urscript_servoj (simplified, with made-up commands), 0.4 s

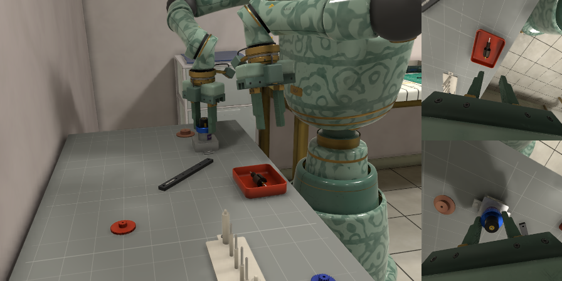R joints 90 15 -106 99 -129 88 36, 422 -20 60, 0 0 -100, -43 90 0, 44. L joints 86 53 -90 130 118 -127 32, 377 253 142, 0 26 -97, -100 1 0, 35. Torso joints 287. Base. Camera 778 968 399, -33 -88 -34, -93 36 -3
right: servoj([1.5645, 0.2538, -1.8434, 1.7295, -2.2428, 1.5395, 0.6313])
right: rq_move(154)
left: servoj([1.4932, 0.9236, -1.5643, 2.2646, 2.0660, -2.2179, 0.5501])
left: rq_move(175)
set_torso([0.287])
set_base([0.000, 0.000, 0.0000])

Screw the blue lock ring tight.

right: servoj([1.4391, 0.2785, -1.6944, 1.7287, -2.3997, 1.6935, 1.5018])
right: rq_move(175)
left: servoj([1.4923, 0.9244, -1.5642, 2.2650, 2.0648, -2.2174, 0.5494])
